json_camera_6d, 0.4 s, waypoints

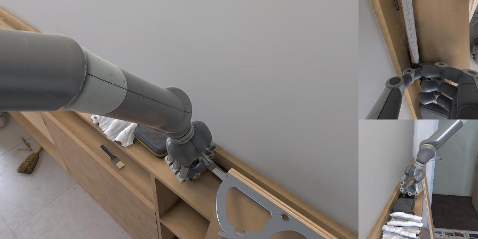R 65 110 796, 33 46 82, -79 62 -3, 0, tips 0 -1 175, 30 14 132, 0 15 132, -30 14 132. Camera 683, 0 -70 -71
{"arm": {"position": [0.065, 0.110, 0.796], "rotation": [0.523, 0.637, -0.566, -0.786, 0.617, -0.032], "gripper": 0.000, "thumb": [0.000, -0.001, 0.175], "index": [0.030, 0.014, 0.132], "middle": [0.000, 0.015, 0.132], "ring": [-0.030, 0.014, 0.132]}}

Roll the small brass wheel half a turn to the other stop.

{"arm": {"position": [0.055, 0.127, 0.818], "rotation": [0.521, 0.587, -0.620, -0.783, 0.618, -0.072], "gripper": 0.000, "thumb": [0.000, 0.001, 0.176], "index": [0.030, 0.014, 0.132], "middle": [0.000, 0.015, 0.132], "ring": [-0.030, 0.014, 0.132]}}
